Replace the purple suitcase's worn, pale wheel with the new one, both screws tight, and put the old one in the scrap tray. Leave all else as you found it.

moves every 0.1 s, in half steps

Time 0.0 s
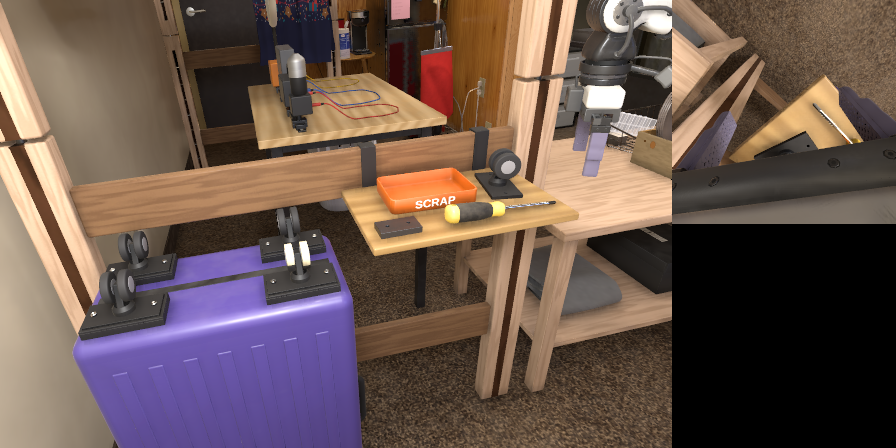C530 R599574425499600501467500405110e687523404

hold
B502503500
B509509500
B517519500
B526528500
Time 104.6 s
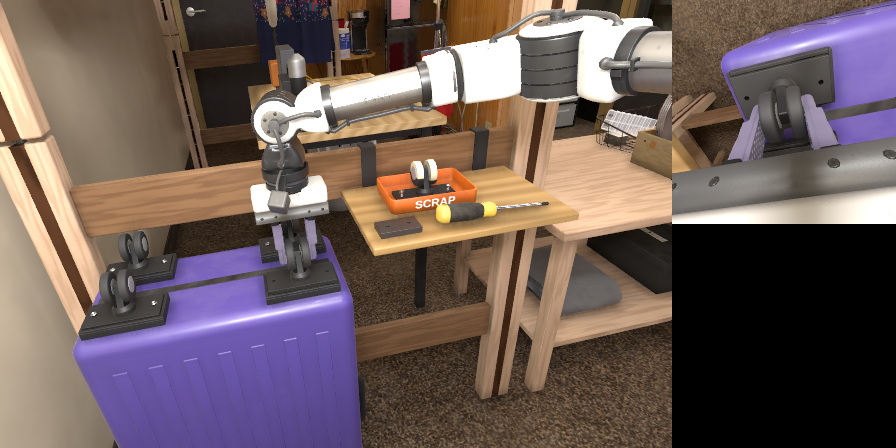C530 R475598398500600500402500479038e564525390

hold
R497498499
R501498497
R502502499
R500506500
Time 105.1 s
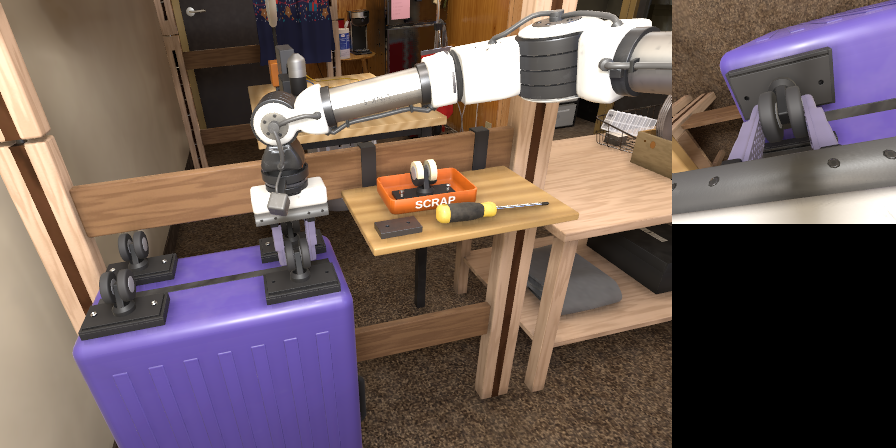C530 R475598398500600500402500479038e564526390

R500504500
hold
hold
R500502500500500500516
hold
hold
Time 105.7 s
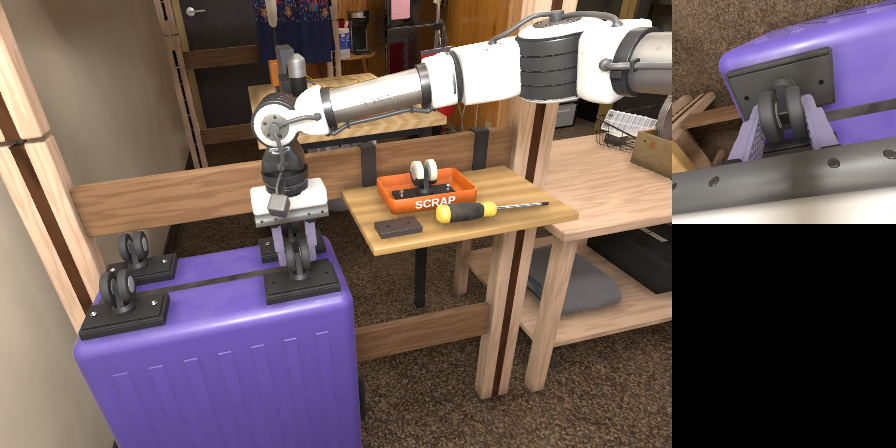C530 R475599398500600500402500479038e564526390

hold
hold
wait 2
R503464503500504500500
R509430507500510500500
R530418524500530500500
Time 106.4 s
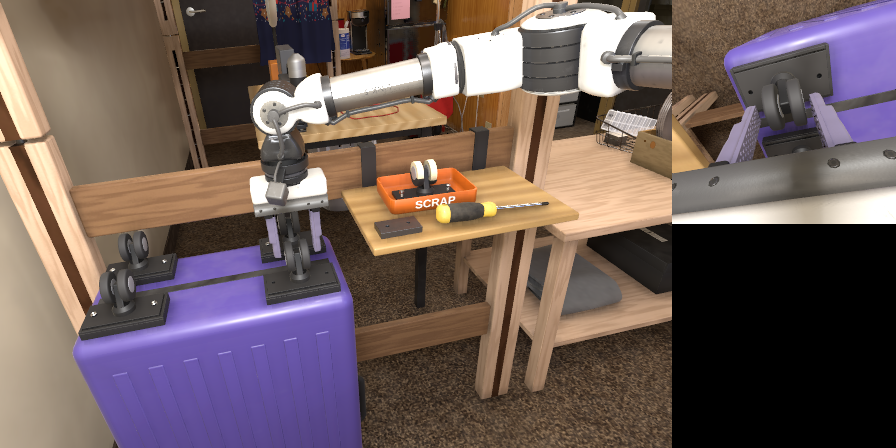C530 R475592399500600500402500482054e565522390

R556432540500554500500
R586446563500584500500
R606454577500604500500
R617458584499614498500
R617460584499616498500
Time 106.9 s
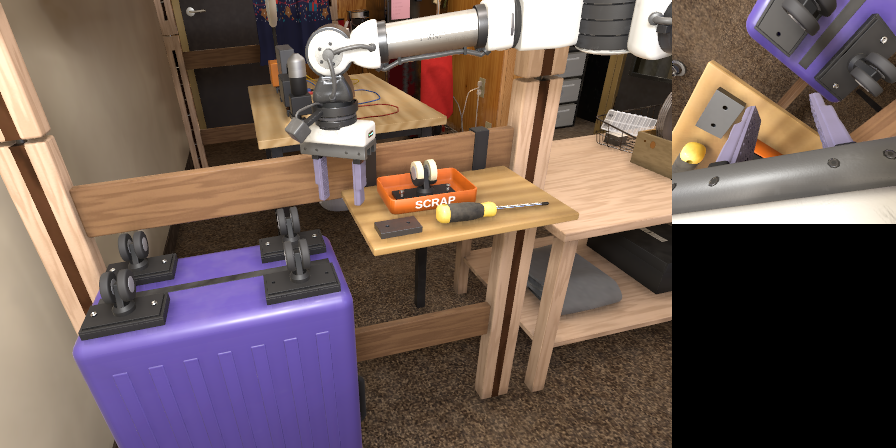C530 R494579412500600500410499544054e587513398

R611460582500614500500
R605464575500606500500
R583476560499582498500
R554488540499556498500
R526496520501528497500
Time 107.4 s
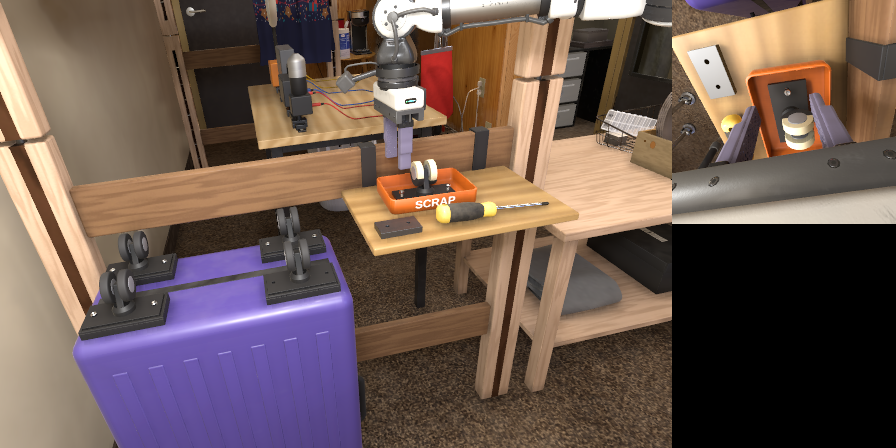C530 R521571431500600500479500598054e606507399

hold
R502500499500500500500
hold
R500500500
hold
hold
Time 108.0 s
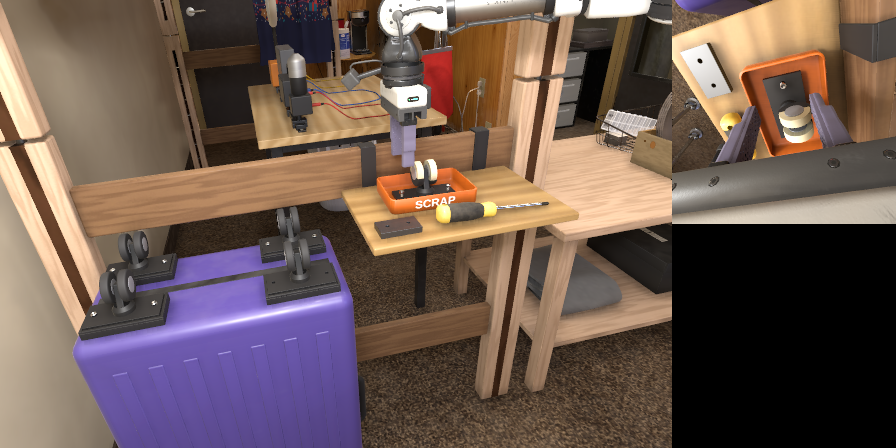C530 R522570432500600500483500599054e607507399

R499526498500500500470
R499552496
R499572496
R497568499
R500554500
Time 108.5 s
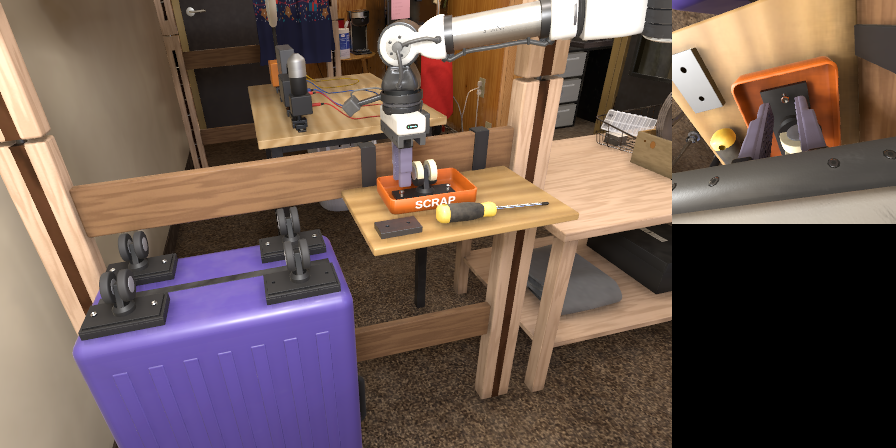C530 R522583431500600500483500599024e606513400

R500532500
R500514500
R500504500
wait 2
R500500500500500500476
hold
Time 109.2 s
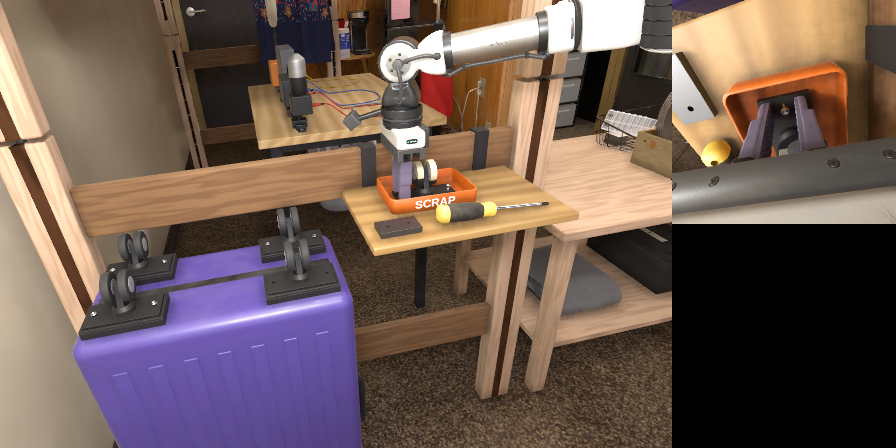C530 R522587431500600500483500599024e606515400

hold
hold
hold
hold
R498484501
R495458498e499484498
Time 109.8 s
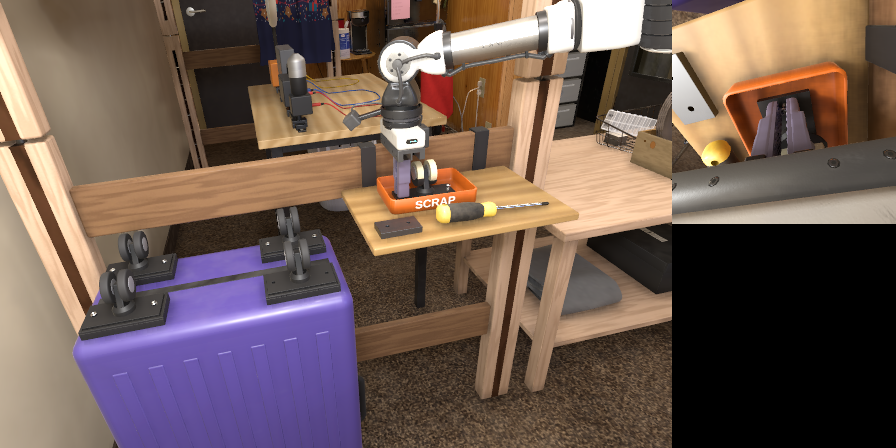C530 R522586431500600500483500599008e606515400

R483444489e493482498
R466454476e478482497
R437472459500498500500
R407494440
R385504426
